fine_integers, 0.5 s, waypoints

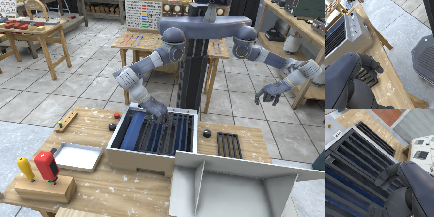R 467 -359 171, 2 0 -100, 34 94 0, 39, tips 15 23 124, 23 77 125, 6 77 125, -10 40 62, -21 40 56. L 400 218 172, 0 0 -100, 34 94 0, 66, tips 15 -6 125, 24 -87 126, 6 -87 125, -10 -40 66, -21 -39 60. Base. Camera 1122 -487 761, -77 18 -61, 19 98 4
46736,-35854,17121,5456,30749,-27,3855,1543,2305,12365,2298,7656,12477,597,7664,12459,-979,4025,6199,-2131,3970,5623,39979,21844,17204,-5448,-30936,35,6608,1525,-597,12465,2424,-8697,12551,609,-8713,12490,-970,-4029,6569,-2140,-3900,5977,0,0,0

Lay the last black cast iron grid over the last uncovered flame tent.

46758,-35929,17318,5449,30768,-19,5548,1452,1106,12469,2331,8180,12529,587,8229,12560,-979,4026,6573,-2107,3881,5974,39970,21851,17224,-5449,-30937,27,6626,1540,-597,12462,2422,-8713,12550,606,-8728,12492,-971,-4032,6583,-2086,-3899,5923,0,-18,-2
